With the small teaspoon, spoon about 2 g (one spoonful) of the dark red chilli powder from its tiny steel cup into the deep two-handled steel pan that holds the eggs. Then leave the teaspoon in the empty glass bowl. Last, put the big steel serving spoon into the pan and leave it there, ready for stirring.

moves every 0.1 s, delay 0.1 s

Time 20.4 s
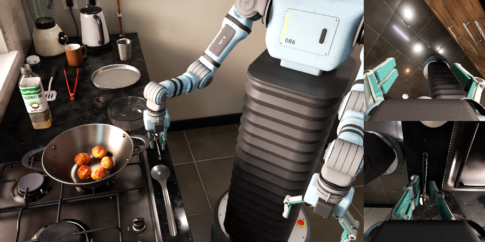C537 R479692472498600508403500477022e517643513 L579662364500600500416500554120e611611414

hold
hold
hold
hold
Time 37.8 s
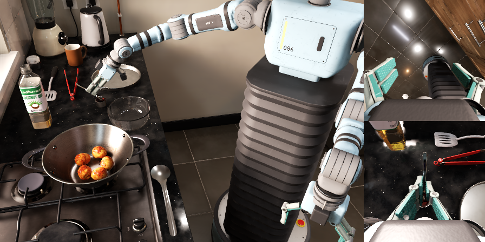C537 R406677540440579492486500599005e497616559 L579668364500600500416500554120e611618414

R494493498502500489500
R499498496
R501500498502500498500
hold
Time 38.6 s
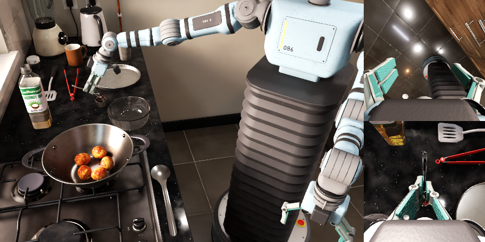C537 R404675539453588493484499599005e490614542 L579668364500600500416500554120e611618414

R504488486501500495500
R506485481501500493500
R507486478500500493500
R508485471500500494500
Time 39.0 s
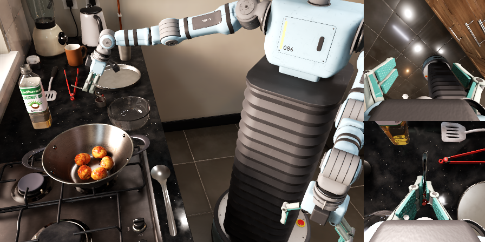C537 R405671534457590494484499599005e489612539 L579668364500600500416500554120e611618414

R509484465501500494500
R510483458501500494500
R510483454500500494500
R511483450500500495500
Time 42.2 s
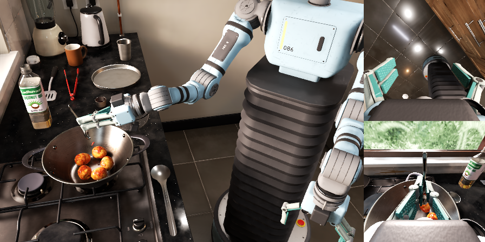C537 R430641438404527488487498599005e520640491 L579668364500600500416500554120e611618414

R500500500
hold
hold
hold
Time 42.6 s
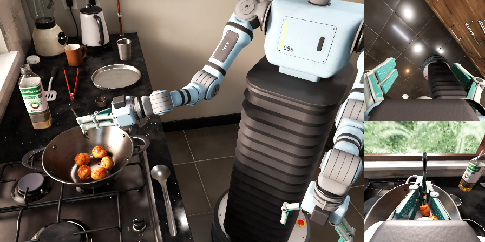C537 R430641438403522488487498599005e521641492 L579668364500600500416500554120e611618414

hold
hold
R498500511501500500500
R496500522
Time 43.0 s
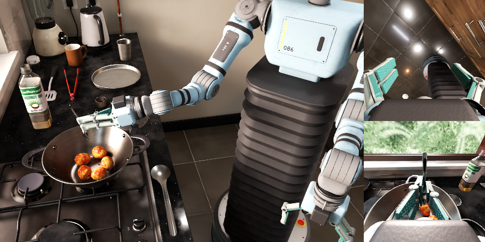C537 R430641438403523488487498599005e521641492 L579668364500600500416500554120e611618414

R492499535501500500500
R490500544501501500500
R488501552502501500500
R487501556502501500500
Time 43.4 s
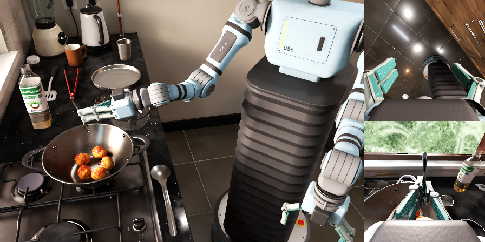C537 R427641450404523487486497599005e518645503 L579668364500600500416500554120e611617414

R487502556
R487504556502501500500
R487506556
R487507557502501500500
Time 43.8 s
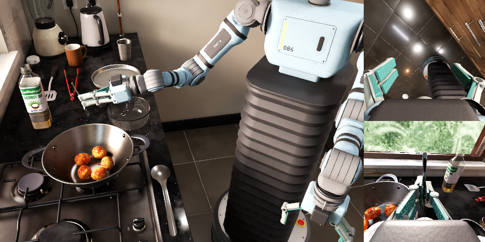C537 R422642472404523488486495599005e510645527 L579668364500600500416500554120e611617414

R487509557502501500500
R488511556502501499500
R489513556502500499500
R490515554502501498500
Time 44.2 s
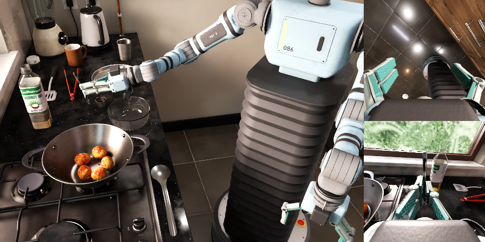C537 R416646496403523488486492599005e505634552 L579668364500600500416500554120e611617414

R490517554502501498500
R491519554502501498500
R494523553502501497500
R497525550
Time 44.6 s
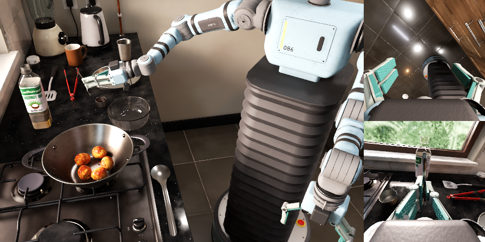C537 R411653517404525488485490598005e502616568 L579668364500600500416500554120e611617414

R501526543501501498500
R505526535
R507522525501500500500
R506517516501500502500
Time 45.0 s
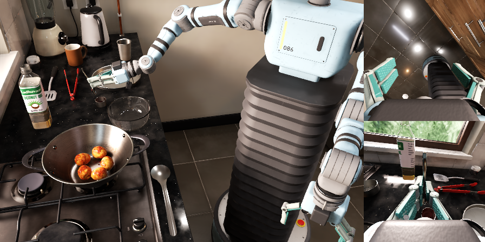C537 R411664535405527488485489598005e503611572 L579668364500600500416500554120e611617414

R504516508502500504500
R502517502502500507500
R502518499503500508500
R503518499503500507500
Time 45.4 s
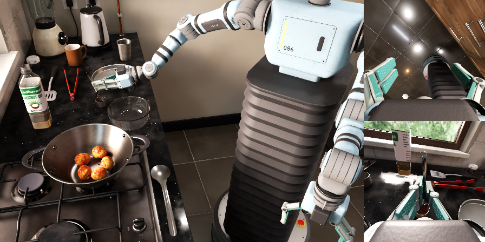C537 R412671539403522488485486598005e509623572 L579668364500600500416500554120e611618414

R502515499502499504500
R500511499502499501500
R498506499503500494500
R496503498506500488500
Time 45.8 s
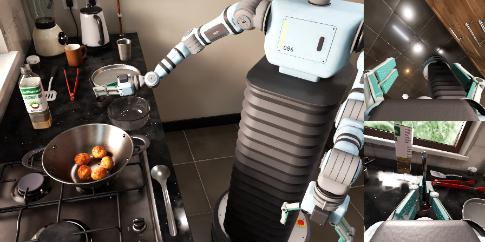C537 R413677539402516488485482597005e513633567 L579668364500600500416500554120e611618414

R495501497507499485500
R495501497507498484500
R495501498507498483500
R496502498507498484500
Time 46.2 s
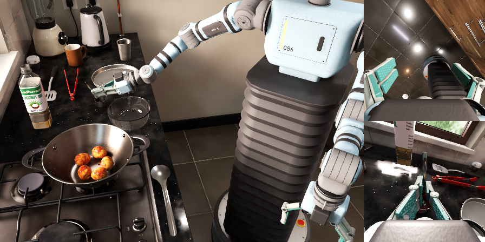C537 R411678538407535490481476595005e509626569 L579668364500600500416500554120e611618414

R499501498505499486500
R502501499502500487500
R503501501497502487500
R502500502493505488500
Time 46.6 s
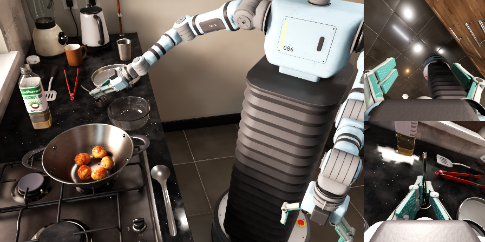C537 R410679537416553492474474593005e504619568 L579668364500600500416500554120e611618414

R500497504490507489500
R497494506489508490500
R494494506492508488500
R492495504496506486500
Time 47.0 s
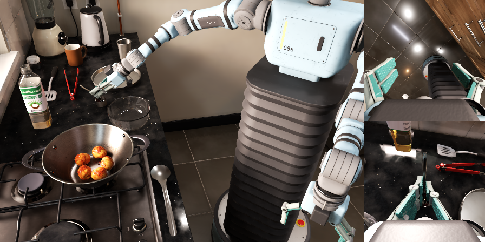C537 R410678539424565491479490597005e501613568 L579668364500600500416500554120e611618414

R492497501498504484500
R492498500498503485500
R492497499499502486500
R490493500501501488500
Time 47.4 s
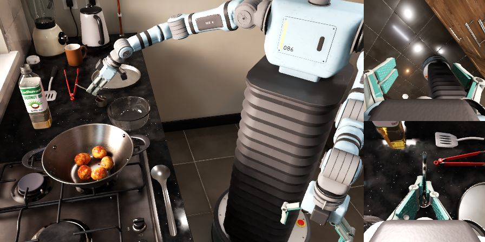C537 R406677540440580492485498599005e497616560 L579668364500600500416500554120e611618414

R494494498502500490500
R499497496502500494500
hold
hold
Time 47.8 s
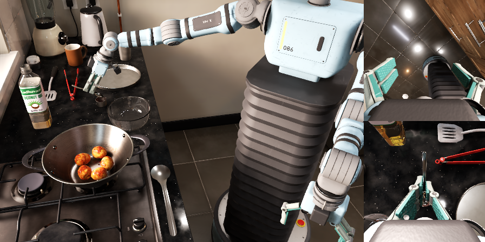C537 R404675539452588493484500599005e491615544 L579668364500600500416500554120e611618414

hold
hold
R500498504498501506500
R502497504496502512500
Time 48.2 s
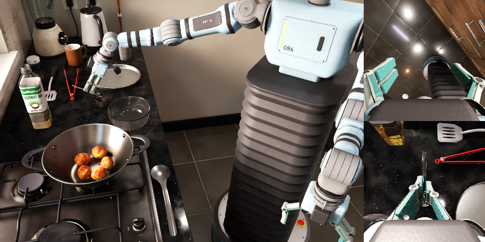C537 R404675539452588493485499599005e491615544 L579668364500600500416500554120e611618414

R506498502495502514500
R507498501494502514500
R507499501495502514500
R506499501495501515500
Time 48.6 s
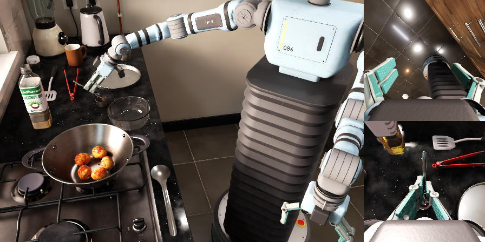C537 R405674541436576492489502599005e497613562 L579668364500600500416500554120e611617414

R507500500495501515500
R508502499495501514500
R508502500495501514500
R507501501495502515500
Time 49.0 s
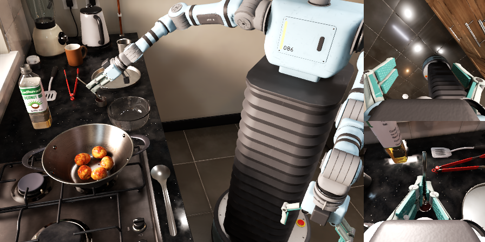C537 R407674541421560489490506599005e500607569 L579668364500600500416500554120e611617414

R506501502495502516500
R506501502495502516500
R506502502495501517500
R506503501495501517500
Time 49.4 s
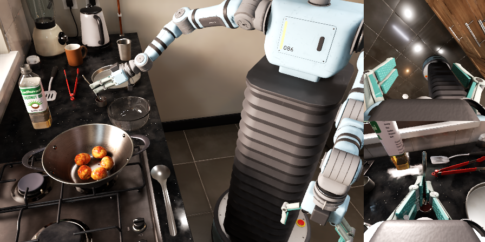C537 R410675542410542487490511599005e504614572 L579668364500600500416500554120e611618414

R506503502495502517500
R506504502495502516500
R504506501497501511500
R501508499
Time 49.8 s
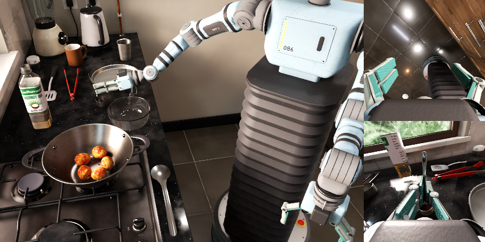C537 R413676542403520486489516598005e512628571 L579668364500600500416500554120e611618414

R498506500500501495500
R496502501500501488500
R496500501500500484500
R496500500500500483500
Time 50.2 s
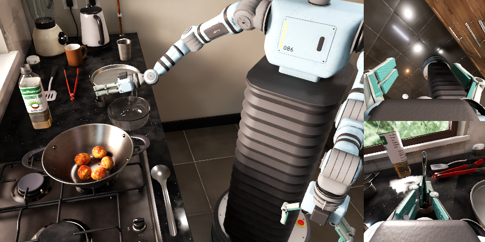C537 R412679542404523487491517598005e512629569 L579668364500600500416500554120e611618414

R495501500500500483500
R495502500501500483500
R498501500502500486500
R501501499504499489500
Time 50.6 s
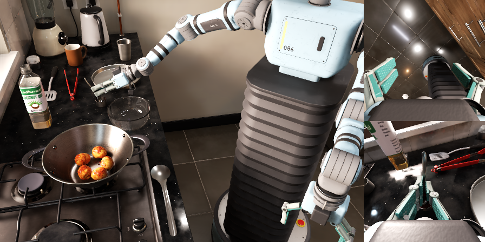C537 R410679542412545487494518598005e506619571 L579668364500600500416500554120e611618414

R502501500505498491500
R503501500505498490500
R502498499506497490500
R500495498507497490500
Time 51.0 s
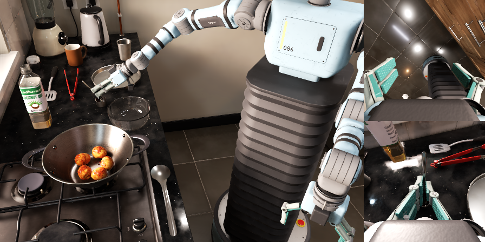C537 R411680542420558488494512599005e503613570 L579668364500600500416500554120e611618414

R496494499507497489500
R493495499506497487500
R493497497505497485500
R493498496505496485500
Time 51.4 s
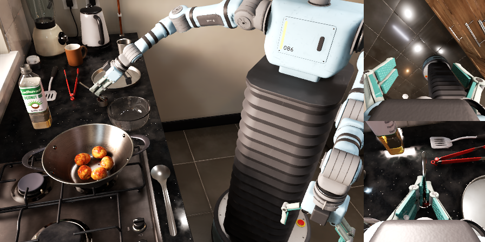C537 R409678542430571492491503600005e499610567 L579668364500600500416500554120e611618414

R492496497504497485500
R491492498503499485500
R495494497501500489500
R499498496501500495500
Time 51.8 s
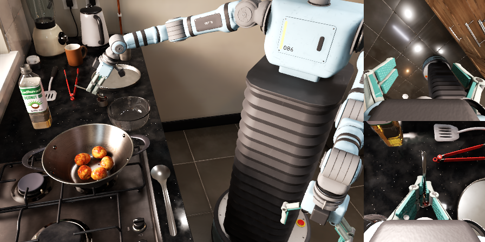C537 R406676541448585493488501599005e494616553 L579668364500600500416500554120e611618414

hold
hold
R500499502
hold
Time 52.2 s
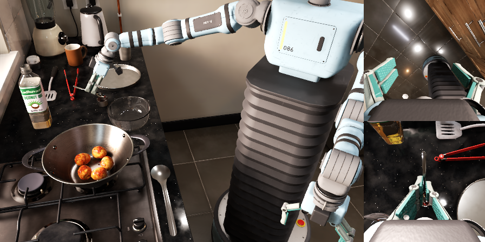C537 R406675540452588493488501599005e493616548 L579668364500600500416500554120e611618414

hold
R500498503500502504500
R500497505499504510500
R503498505498505513500
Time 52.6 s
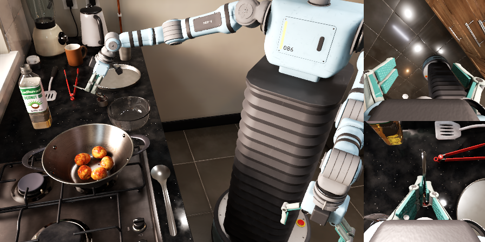C537 R405675540450587494489500599005e493616550 L579668364500600500416500554120e611618414

R505499503497504514500
R506500501498504513500
R506501499499505513500
R505501499499505513500
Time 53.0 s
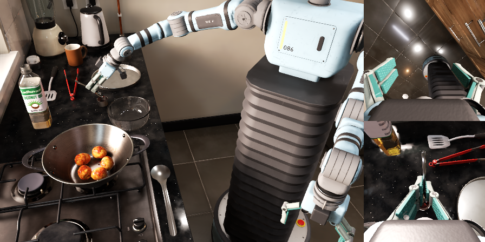C537 R406674542434575497496501600005e498612564 L579668364500600500416500554120e611617414

R505501499499504513500
R505501500500505514500
R505501500500505514500
R504501500500504513500
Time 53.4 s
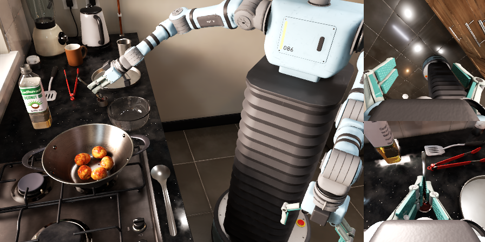C537 R408675542421561501503502600005e501612568 L579668364500600500416500554120e611617414

R504502500500502511500
R504503500500501509500
R504503500501500508500
R504503500501500509500
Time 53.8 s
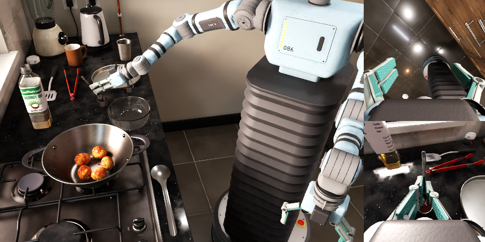C537 R410676542412548504506503600005e504619569 L579668364500600500416500554120e611618414

R504504500500500509500
R503505500500500506500
R502505500
R500504500500500498500
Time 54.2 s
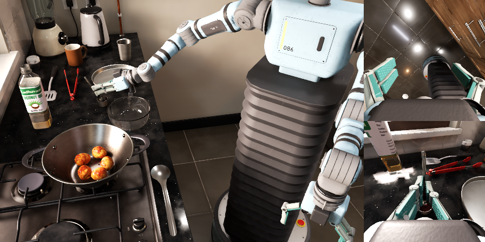C537 R411677542407538504505503600004e508625568 L579668364500600500416500554120e611618414

R498502500500500494500
R498501501500500491500
R499501501499500490500
R499501500499500491500
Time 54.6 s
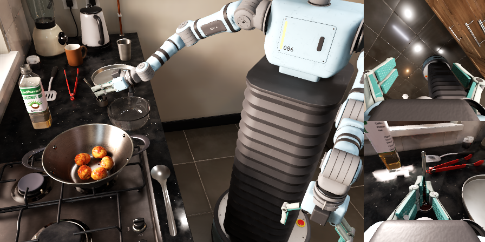C537 R411679542410544504506502600004e507624568 L579668364500600500416500554120e611618414

R499501500500500491500
R499501500500500490500
R500500500499500492500
hold
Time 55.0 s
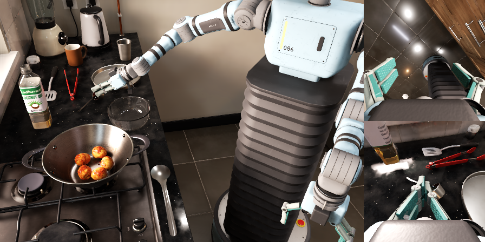C537 R410679542417555504506502600000e504620568 L579668364500600500416500554120e611618414

hold
R500500500
hold
hold
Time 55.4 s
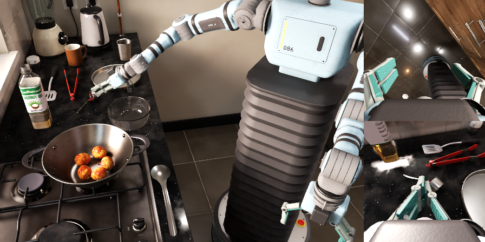C537 R410679542418558503506502600000e503619568 L579668364500600500416500554120e611618414

hold
hold
hold
hold
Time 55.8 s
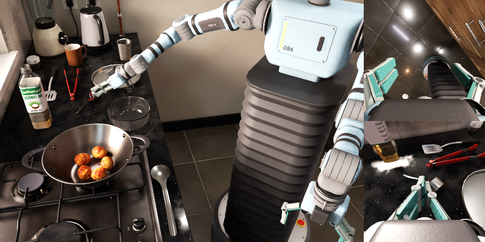C537 R410680542418558503506503600000e503619568 L579668364500600500416500554120e611618414

hold
R500489500
R499480500499501500500
R494477498497504499500
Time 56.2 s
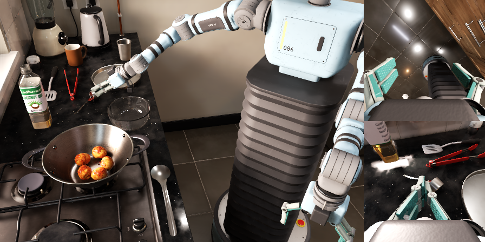C537 R410678542418558504506503600000e503617568 L579668364500600500416500554120e611618414

R488478498493509499500
R485482498490512498500
R487486498488513498500
R490489498487513498500
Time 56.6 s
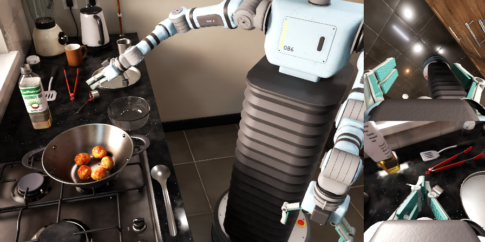C537 R406669541420560507517511598000e499611566 L579668364500600500416500554120e611618414

R492490498486513498540
R493491499486514498540
R495492499486514498540
R496493498486513498500
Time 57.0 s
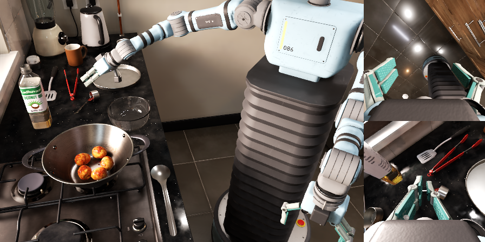C537 R402665541425565510536529589017e498613562 L579668364500600500416500554120e611618414

R496492499486513498500
R496493499486512498500
R497493499486513498500
R498493499486513498500
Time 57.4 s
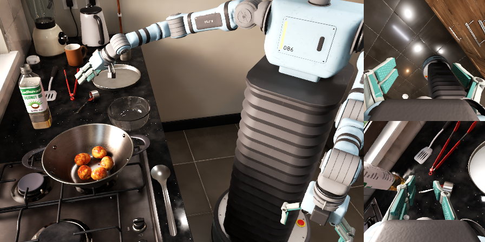C537 R401662540429570510553543573042e496614559 L579668364500600500416500554120e611618414

R498493499486513498500
R498493499485512497500
R498494499485512497500
R498494499486513498500
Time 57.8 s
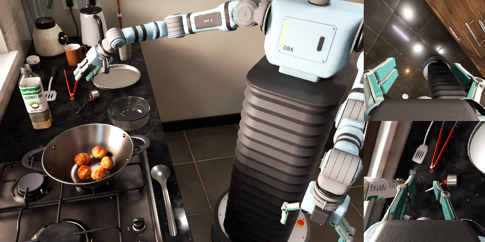C537 R400660539434575507566554552042e494613556 L579668364500600500416500554120e611618414

R498494499486513498500
R498494499486512498500
R498493499486512497500
R499493499486513497500
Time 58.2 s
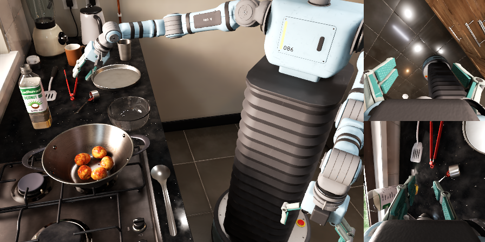C537 R399657539438579503576559527042e493612553 L579668364500600500416500554120e611618414

R499493499486513497500
R499494499486512498500
R499494499486512498500
R498494499486513498500
